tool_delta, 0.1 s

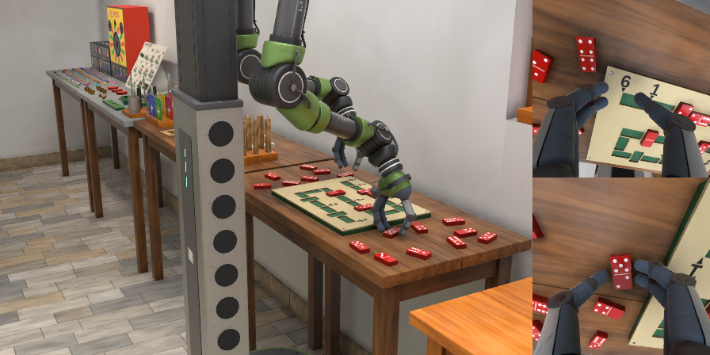R 315 631 1635, 0 100 0, -71 0 71, 36, tips 0 -27 146, 12 26 147, -12 26 147. L 253 585 2080, 0 100 0, 62 0 -79, 35, tips 0 27 145, 12 -26 147, -12 -26 147. Base. Camera 1452, -1 29 96, 100 2 0

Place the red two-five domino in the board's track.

R500501503500500500501t500500500i500500500m500500499 L500500500500500500499t500500500i500500500m500500500 B500500500
